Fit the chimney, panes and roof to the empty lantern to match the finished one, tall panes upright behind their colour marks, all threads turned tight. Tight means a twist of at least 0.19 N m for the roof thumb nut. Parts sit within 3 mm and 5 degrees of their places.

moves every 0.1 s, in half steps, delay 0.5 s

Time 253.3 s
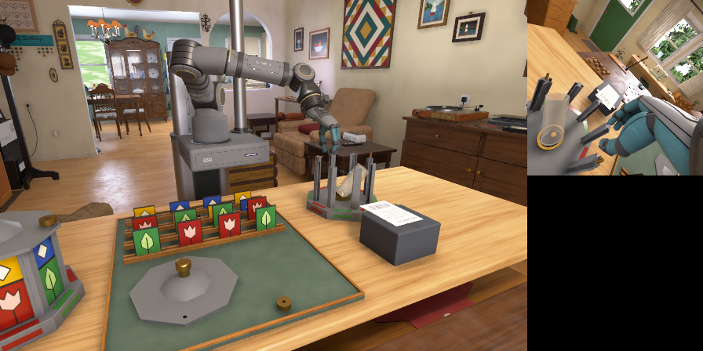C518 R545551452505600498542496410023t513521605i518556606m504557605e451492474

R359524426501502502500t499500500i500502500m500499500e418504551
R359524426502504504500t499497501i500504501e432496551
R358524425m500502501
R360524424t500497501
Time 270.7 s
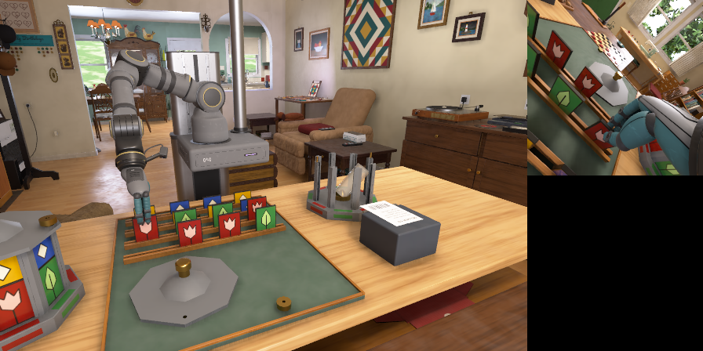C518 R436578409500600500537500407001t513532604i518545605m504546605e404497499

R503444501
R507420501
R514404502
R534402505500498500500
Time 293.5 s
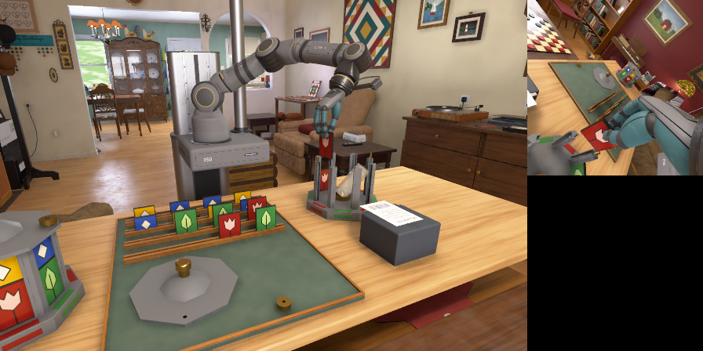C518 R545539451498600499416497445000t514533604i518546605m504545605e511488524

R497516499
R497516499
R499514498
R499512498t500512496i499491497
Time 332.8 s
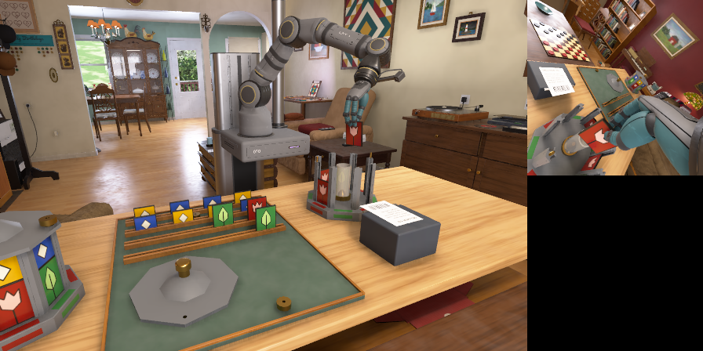C518 R569535467497600498423496436000t512533604i517546605m504546605e531469538

hold
hold
hold
hold
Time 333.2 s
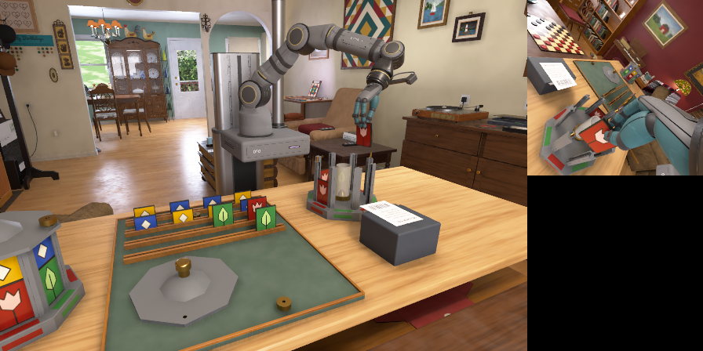C518 R576538472497600498417496445000t512533604i517546605m503546605e538475537

hold
R499498498
R499500498499498503500
R500506500495492507500
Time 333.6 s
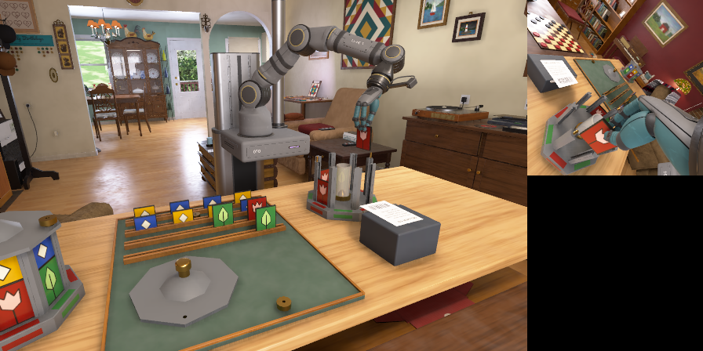C518 R576540472497600498417496445000t512533604i517546605m503546605e538476537

R500512500493490508500
R500516500493492508500
R498518501
R497518499
R497518499
R499516498
R499514498
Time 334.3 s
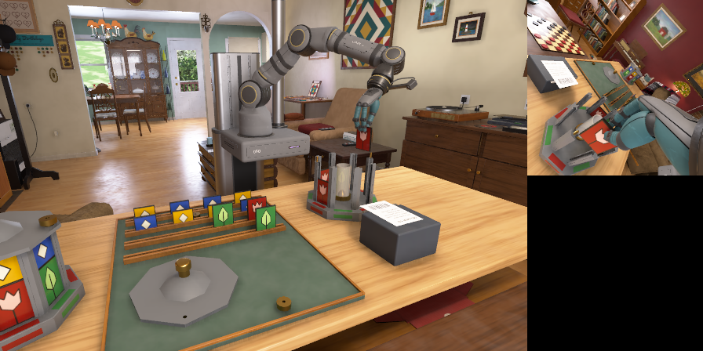C518 R576540472494600496418493443000t512533604i517546605m503546605e539476538

R497512499
R497510499
hold
hold
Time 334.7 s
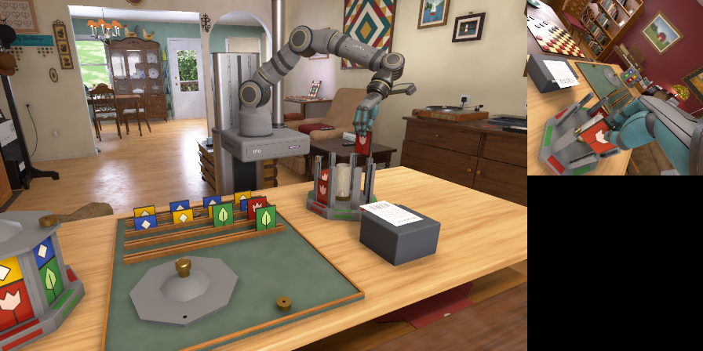C518 R576543472492600494419490442000t512533604i517546605m503546605e540477538

hold
hold
R497506499
R497514499
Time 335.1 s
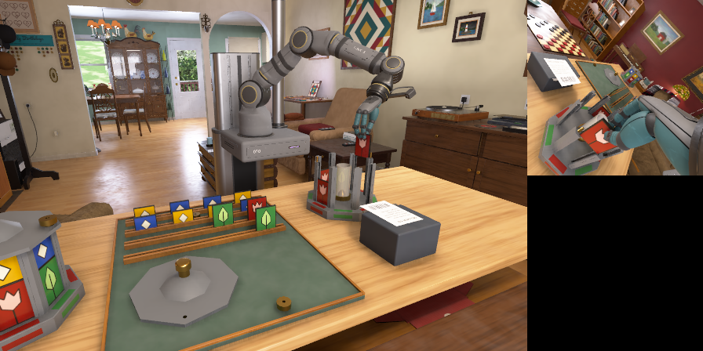C518 R576546472492600494419490442000t512533604i517546605m503546605e540478538

R497532499
R499548498
R499568498
R499584498
R497592499
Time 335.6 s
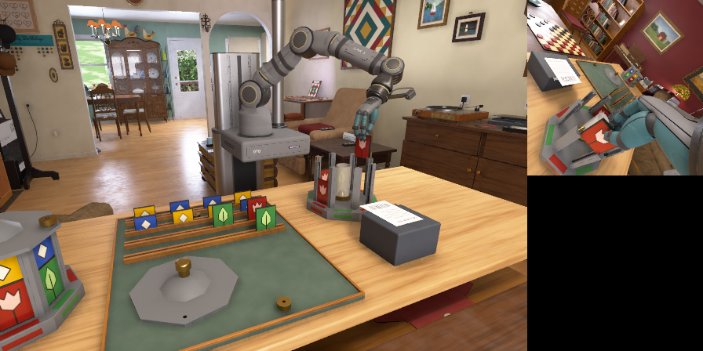C518 R576546472492600494419490442000t512533604i517546605m503546605e540478538

R497592499
R497582499
R497568499t501508498i500494498m500497499
R498550501t500503499i500498499m500499499
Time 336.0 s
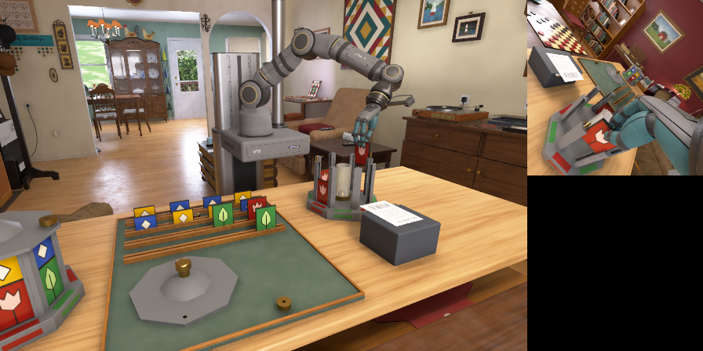C518 R576552472492600494419490442000t512533604i517546605m503546605e542480537

R498536501t500499500i500501500m500501500
Ri500502500m500501500
R499510498t500498500i500502500m500502500
R499502498t500498500i500502500m500503500
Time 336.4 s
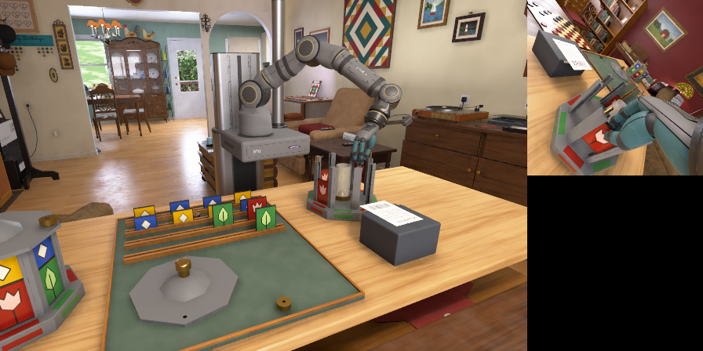C518 R576566472492600494419490442000t512533604i517546605m503546605e546485536

Rt500494500i500506500m500506500
Ri500506500m500506500
hold
Rt500497500
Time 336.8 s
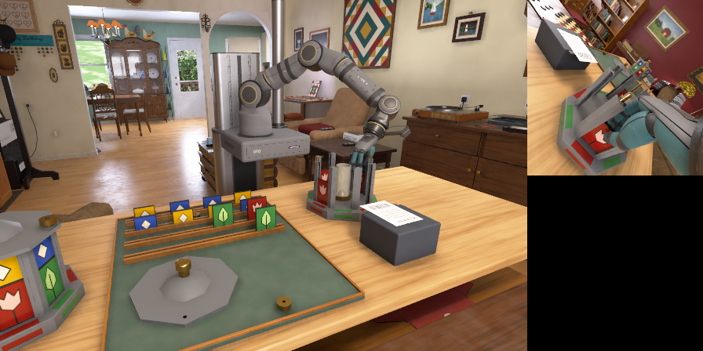C518 R576573472492600494419490442003t512531604i518547606m503547605e547489535

hold
R497490499
R497478499
R497458499
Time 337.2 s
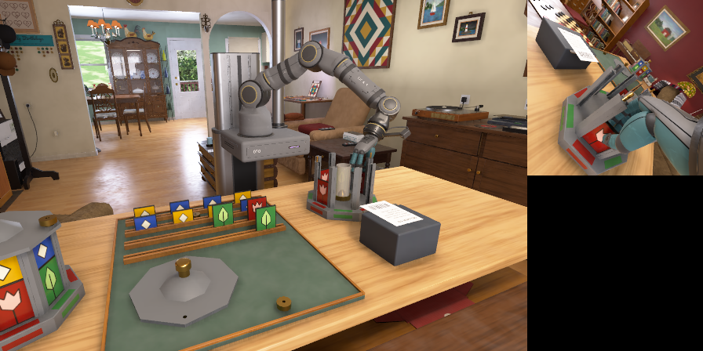C518 R576574472492600494419490442013t512527604i518552605m503552605e548489535

R497438499
R494416496500498500500
R487398493502496499500
R470398486502490499500
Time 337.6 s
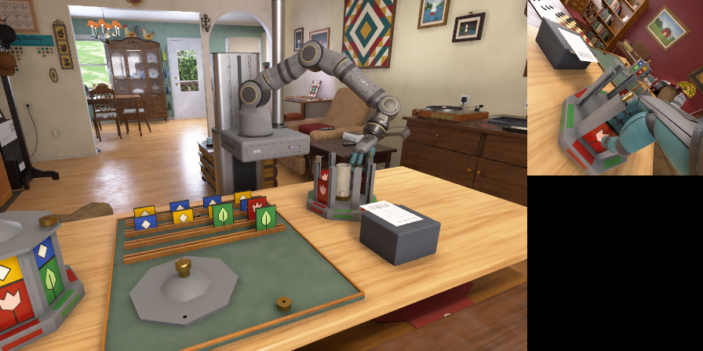C518 R576573472492600494419490442017t512524604i518554605m503554605e548489535

R451408478502482499500
R424432465503472501500
R400454455504464500500
R379476443504454500500
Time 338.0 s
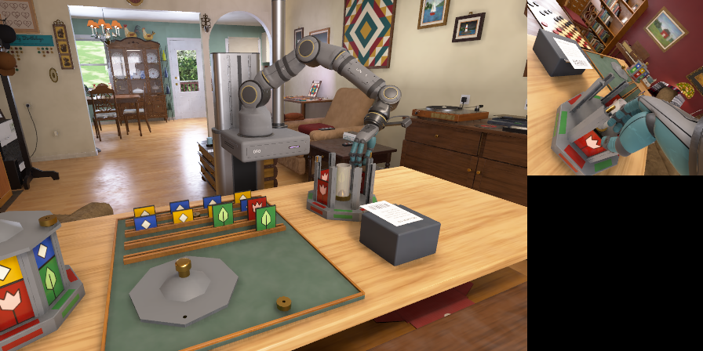C518 R576564472492600494420490441018t512524604i518554605m503554605e545485536

R365490439506450499500
R357500436506446499500
R354506435506444499500
R354512434504444500500
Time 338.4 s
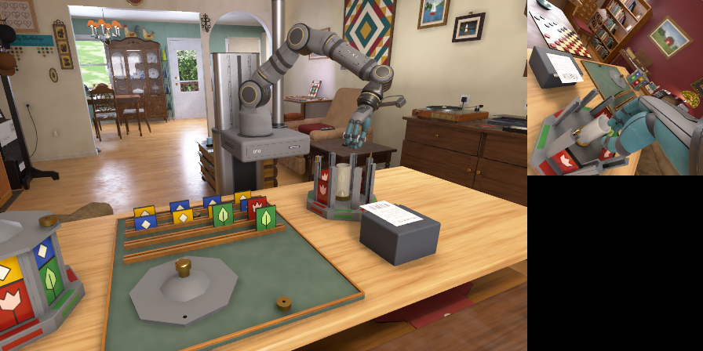C518 R569551468493600495426491433018t512524604i518554605m503554605e538475538

R354516434504444500500
R356524434504446498500
R359530435504446498500
R365534439504448498500
